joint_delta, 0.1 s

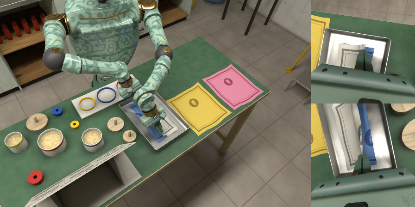R joints 113 12 -117 107 -129 59 -100, 486 39 893, 36 28 -89, 25 -95 -20, 2. L joints 87 1 -78 48 78 -104 -89, 688 88 894, 37 27 -89, 25 -95 -19, 2. Torso joints 273. Base. Camera 1222 -202 1905, -55 26 -80, 37 93 5

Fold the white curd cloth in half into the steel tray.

R489509493501486490506498 L496479494465487517486499 B500500500
